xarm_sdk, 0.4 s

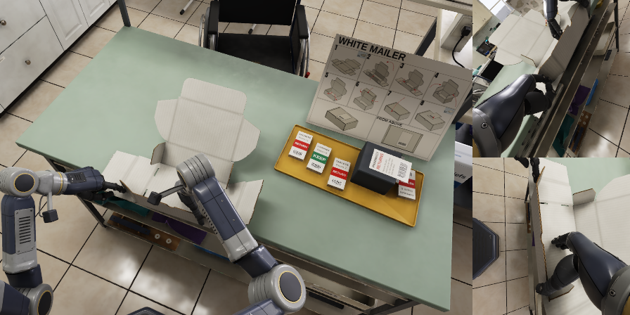R 476 -51 890, -22 -32 -92, 55 74 -39, 96, tips 15 -8 122, 21 106 124, 4 106 126, -13 107 122, -28 103 103. L 416 213 867, 7 -5 -100, -80 59 -9, 0, tips 33 -78 95, 29 -109 122, 5 -40 64, -10 -38 59, -22 -37 54. Base. Camera 159 -271 1753, 51 17 -84, 37 -93 4
right.set_servo_cartesian([476.0, -51.3, 889.9, -157.3, 0.6, 143.6])
right.set_gripper_position(850)
right.move_thumb(15.5, -8.3, 122.3)
right.move_index(21.5, 105.7, 124.2)
right.move_middle(3.9, 106.3, 125.6)
right.move_ring(-12.6, 106.9, 121.9)
right.move_little(-28.2, 103.5, 102.8)
left.set_servo_cartesian([415.8, 212.7, 867.0, -174.9, -0.2, -126.4])
left.set_gripper_position(0)
left.move_thumb(32.6, -78.4, 94.8)
left.move_index(28.8, -109.2, 121.9)
left.move_middle(5.4, -40.1, 64.2)
left.move_ring(-10.0, -37.7, 58.9)
left.move_little(-22.3, -37.2, 54.2)
base.move(0.0, 0.0, 0.0)

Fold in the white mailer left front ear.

right.set_servo_cartesian([474.2, -54.1, 881.6, -155.0, 0.2, 143.5])
right.move_thumb(14.8, -7.7, 122.7)
right.move_index(21.4, 105.9, 124.3)
right.move_middle(3.8, 109.9, 125.4)
right.move_ring(-12.5, 107.0, 121.9)
right.move_little(-28.4, 104.9, 102.4)
left.set_servo_cartesian([458.0, 204.3, 865.8, -175.0, -0.3, -143.0])
left.move_thumb(32.9, -79.1, 94.5)
left.move_index(28.9, -111.2, 120.9)
left.move_middle(5.4, -39.9, 64.3)
left.move_ring(-10.3, -37.4, 58.7)
left.move_little(-22.1, -37.3, 54.1)
base.move(0.1, 0.1, 0.0)
